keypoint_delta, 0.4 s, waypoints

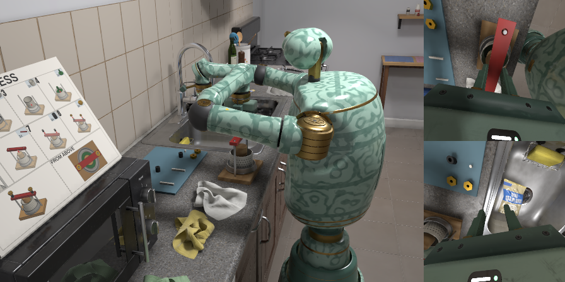R -51 589 1640, 1 100 0, -20 0 98, 41. L 85 558 1388, -1 100 0, 93 1 -38, 27. Base. Camera 726, -1 39 92, 100 4 0

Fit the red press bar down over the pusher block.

R500500500500500500500500500 L501508500490500504509500497 B500500500
